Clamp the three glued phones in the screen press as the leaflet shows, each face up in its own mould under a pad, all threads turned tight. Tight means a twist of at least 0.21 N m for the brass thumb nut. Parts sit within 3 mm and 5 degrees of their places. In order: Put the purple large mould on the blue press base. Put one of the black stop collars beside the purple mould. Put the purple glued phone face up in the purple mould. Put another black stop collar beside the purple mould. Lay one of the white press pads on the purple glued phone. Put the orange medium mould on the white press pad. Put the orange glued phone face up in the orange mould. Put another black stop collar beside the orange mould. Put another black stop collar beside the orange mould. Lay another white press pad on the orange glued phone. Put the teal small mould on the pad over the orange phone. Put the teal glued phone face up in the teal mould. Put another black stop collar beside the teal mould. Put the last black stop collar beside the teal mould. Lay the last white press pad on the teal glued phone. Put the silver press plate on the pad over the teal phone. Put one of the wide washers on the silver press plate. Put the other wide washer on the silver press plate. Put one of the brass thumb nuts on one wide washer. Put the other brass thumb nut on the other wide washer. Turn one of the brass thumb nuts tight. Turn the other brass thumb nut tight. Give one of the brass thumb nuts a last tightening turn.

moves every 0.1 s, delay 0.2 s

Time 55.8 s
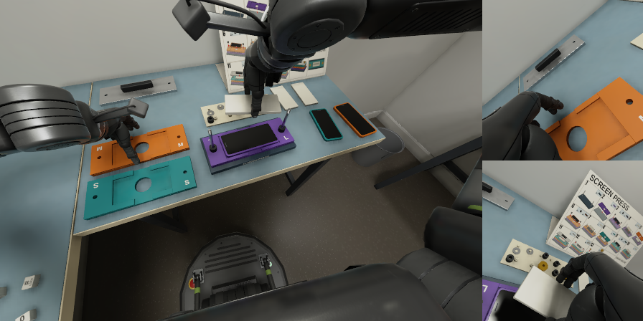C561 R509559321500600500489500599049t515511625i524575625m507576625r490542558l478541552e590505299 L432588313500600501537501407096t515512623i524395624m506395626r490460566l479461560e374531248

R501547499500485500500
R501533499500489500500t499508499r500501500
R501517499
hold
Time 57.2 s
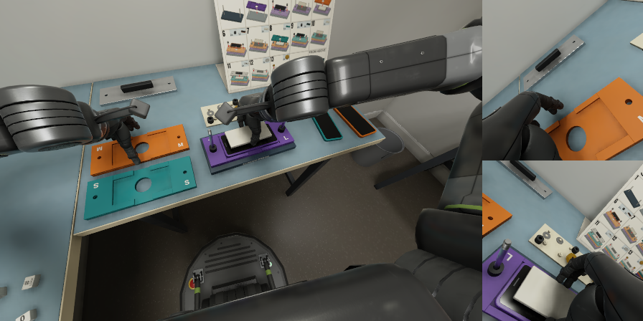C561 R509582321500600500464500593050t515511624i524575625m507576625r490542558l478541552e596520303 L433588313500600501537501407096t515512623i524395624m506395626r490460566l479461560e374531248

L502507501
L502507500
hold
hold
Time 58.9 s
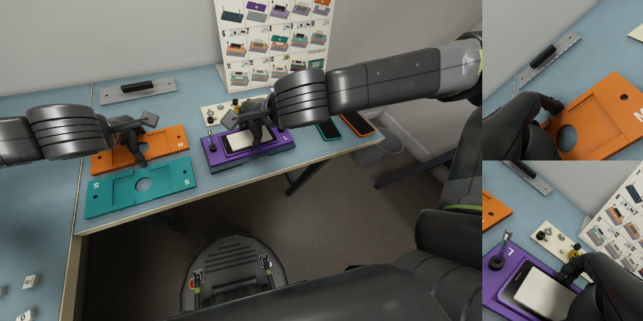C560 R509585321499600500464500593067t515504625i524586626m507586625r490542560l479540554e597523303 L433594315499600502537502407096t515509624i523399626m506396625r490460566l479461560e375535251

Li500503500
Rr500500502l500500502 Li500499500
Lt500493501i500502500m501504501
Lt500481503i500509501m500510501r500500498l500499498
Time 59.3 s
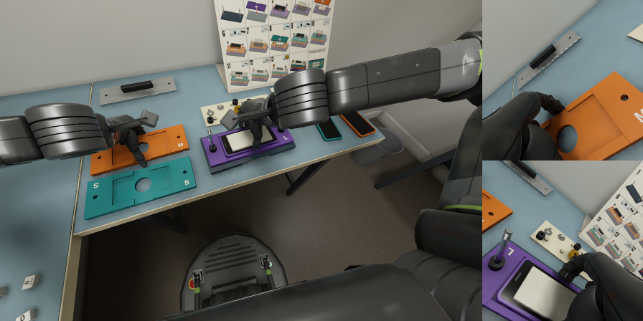C560 R509585321499600500464500593069t515505625i524589626m507588625r490542563l479539558e597523303 L433594314499600502537502407095t515509624i524402625m506396624r490460566l479461560e375534250

Rr500499501 Lt501470503i499515502m500516501r500500497l501500497
Lt501468502i499516502m500519501l501500497
R500496500r500499501 Lt501470502i499518502m500515501r500500497l501500497
R500492500r500499501 Lt502474502i499517502m500512501r500500497
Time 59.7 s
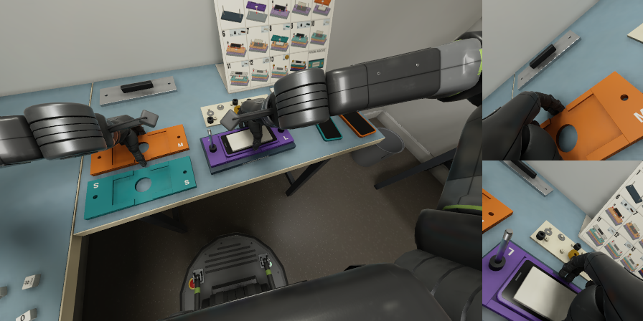C560 R509585321499600500464500593069t515505625i523589626m507588625r490541565l478539559e597523303 L433594314500600501537501407089t514505625i524401625m506400625r490460564l479461557e375534250

R500489499 Lt502476502i499516502m500511501l500500498
R500490499 Lt502477502m500510501r500500497l500500498
R500493499 Lt502478502i499515502l500500498
Lt502479502r500499497l500499498
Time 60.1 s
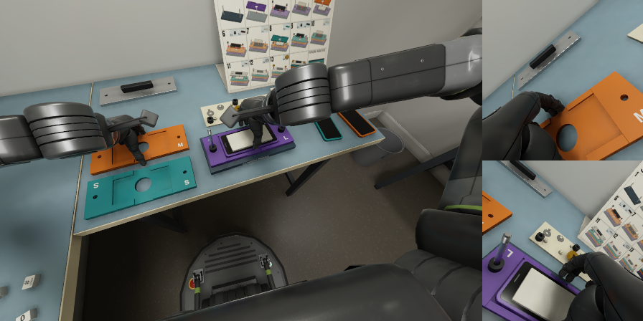C560 R509583321499600500464500593069t515505625i523589626m507588625r490540566l479539559e598522303 L433594314500600501537501407089t514505625i524401625m506400625r490460561l479461555e375534250

Lm500509501l500499498
Lt502480502i499514501
Lr499499499l500499499
hold
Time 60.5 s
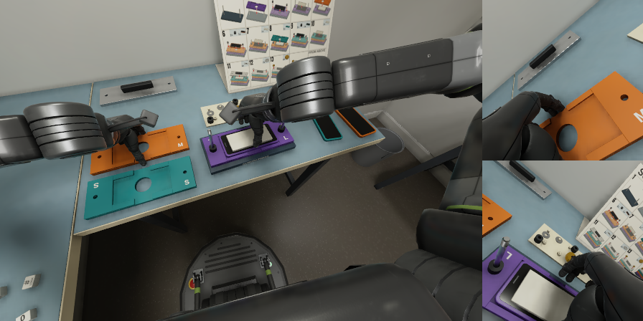C560 R509581321499600500464500593069t515505625i523589626m507588625r490540566l479539559e598521303 L433594314499600501537502407089t515505625i524401625m506400625r491459557l479460552e375534250

Lt502481502i499513502m500508501r499499499l500499499
Lt502482502i499512502m500507501r500499499
Lt502483502
Lt502484502m500506501r500499499
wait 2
R501492500500503500500t500494500i500506500m500507500 L500500498
R503484500500507500500 L500494498
R509475502501513500500t500495500i500505500e499484494 L500481498
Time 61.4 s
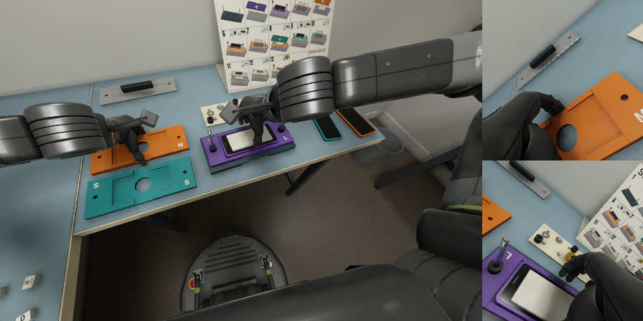C560 R509581321499600500464500593069t515505625i523589626m507588625r490540566l479539559e598521302 L433594314499600501537502407089t515505625i524402625m506400625r490457556l478458551e375534250

R518473504501518500500e503483491 L501466499e500482496
R530480508500521500500e512489487 L501450499
R541490511500522500500 L503440499
R549500514500522499500 L511438499
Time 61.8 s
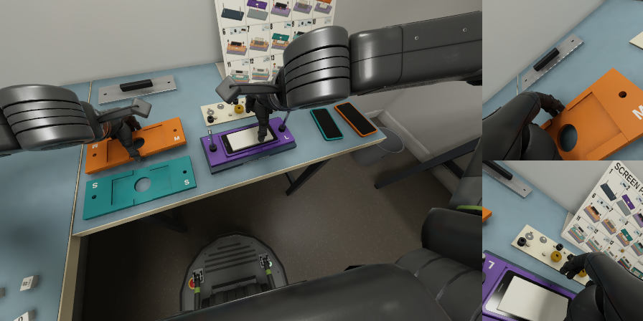C561 R514573322499600501481499598081t515499625i524595626m507595625r490540566l479539559e598516300 L433586313500600500537500407089t516506625i524402625m506401625r490457556l478458551e375531249

R553505516500522499500 L522443500
R554507517500522499500 L538458502
R554507516500522500500e527514480 L552474502e535472536
R554506516500523500500e524513479 L561488501e543476544
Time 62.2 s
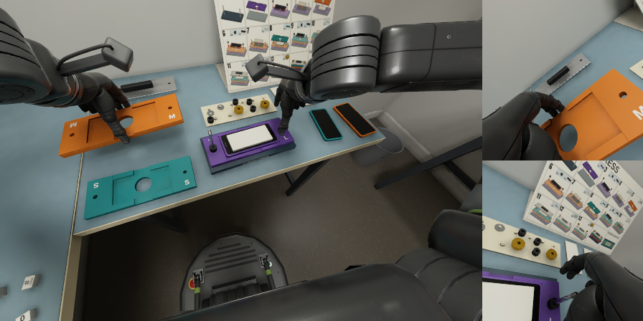C561 R531573328499600501509499600082t515498625i524595626m507595625r490540566l479539559e607518294 L438565314500600501537500407089t516506625i524402625m506401625r490457556l478458551e377521249

R554506516500522500500e522513480 L563496501t500483502e547479542
R554506516500522499500e520514482 L563500501e552484541
R553506515500522499500e518514483 L563501501e554485537
R553506515500522499500e515513484 L563500501e556487533
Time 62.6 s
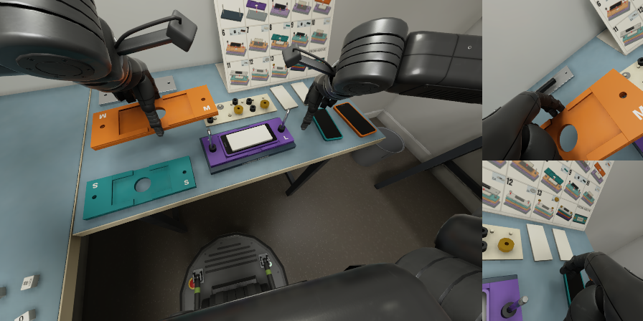C561 R551575334499600501537500593082t515498625i524595626m507595625r490540566l479539559e617523286 L460561315500600500537500407089t516506625i524402625m506401625r490457556l478458551e391512264

R553506515500522499500 L562500501
R553506516500522499500 L561500501
R552506516500523499500 L559500501
R552506515500522499500 L547500500
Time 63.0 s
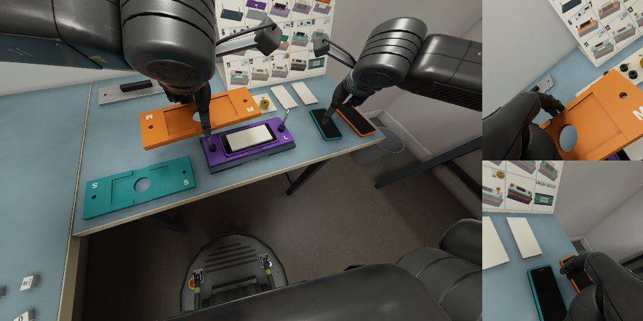C561 R571578340500600500562500579082t515498625i524595626m507595625r490540566l479539559e623528280 L483561316500600500537500407089t515506625i524402625m506401625r490457556l478458551e412506277

R552505515501522499500 L533500500
R549508514501522499500e503504495 L516499499
R543510513501521499500
R529514508500517499500
